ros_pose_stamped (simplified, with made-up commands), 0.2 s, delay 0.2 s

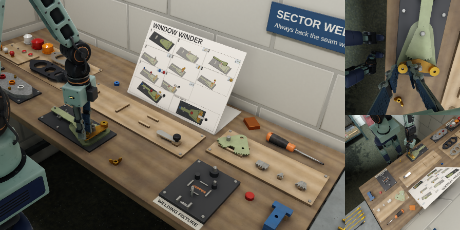R 358 88 62, 0 0 -100, 93 36 0, 24. Base. Camera -213 -705 798, 65 50 -58, 63 -77 4
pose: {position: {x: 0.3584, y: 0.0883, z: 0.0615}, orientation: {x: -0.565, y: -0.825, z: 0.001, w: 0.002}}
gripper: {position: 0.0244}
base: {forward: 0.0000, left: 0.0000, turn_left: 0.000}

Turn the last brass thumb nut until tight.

pose: {position: {x: 0.3586, y: 0.0883, z: 0.0615}, orientation: {x: -0.569, y: -0.822, z: 0.001, w: 0.002}}
gripper: {position: 0.0394}
